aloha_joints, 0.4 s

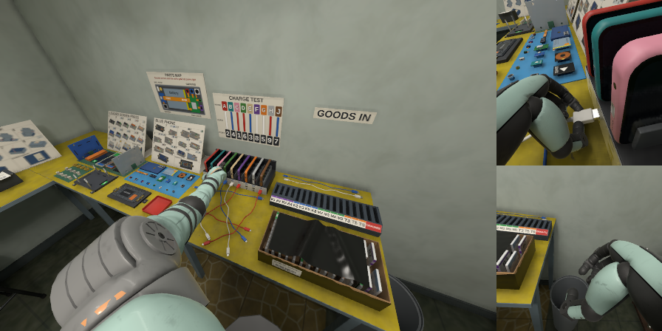R joints -6 51 12 129 91 -77 59, 374 -290 1015, 3 57 -82, 100 -4 1, 14, tips 14 21 91, 14 58 91, 6 37 62. L joints 29 40 18 34 -3 -61 138, 440 728 819, 49 29 -83, 54 -84 2, 3, tips 7 -28 89, 15 -49 94, 5 -38 53. Torso joints 319. Base. Head 44 35. Camera 80 59 1463, 56 57 -60, 69 -72 -4
[0.509, 0.691, 0.318, 0.600, -0.051, -1.061, 2.403, 0.04, 0.007, -0.028, 0.089, 0.015, -0.049, 0.094, 0.005, -0.038, 0.053, -0.097, 0.882, 0.213, 2.245, 1.581, -1.351, 1.023, 0.17, 0.014, 0.021, 0.091, 0.014, 0.058, 0.091, 0.006, 0.037, 0.062, 0.319, 0.000, 0.000, 0.000, 0.761, 0.609]

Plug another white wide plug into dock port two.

[0.567, 0.699, 0.291, 0.503, -0.123, -1.008, 2.499, 0.00, 0.018, -0.052, 0.073, 0.022, -0.021, 0.069, 0.005, -0.038, 0.053, -0.092, 0.882, 0.209, 2.244, 1.578, -1.352, 1.026, 0.17, 0.014, 0.021, 0.091, 0.014, 0.058, 0.092, 0.006, 0.037, 0.062, 0.319, 0.000, 0.000, 0.000, 0.760, 0.609]
